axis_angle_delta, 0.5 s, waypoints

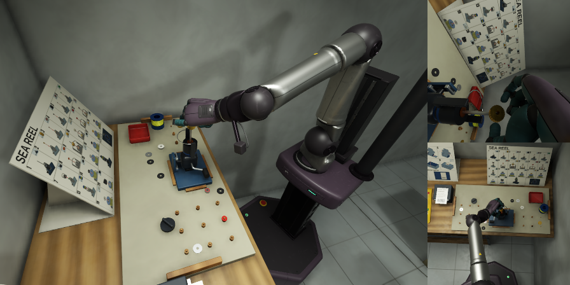R 494 -226 1082, -21 -65 -73, 89 -43 12, 23, tips 17 21 106, 17 73 107, 6 43 74, -10 40 66, -21 39 60. Base. Camera 809 232 1484, -52 -57 -64, -79 61 9

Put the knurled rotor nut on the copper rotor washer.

position: -0.3 -1.0 -0.5; rotation: -0.95 0.30 0.12 4.1; gripper: 2.2; thumb: 0.0 0.0 0.0; index: 0.0 0.0 0.0; middle: 0.0 0.0 0.0; ring: 0.0 0.0 0.0; little: 0.0 0.0 0.0
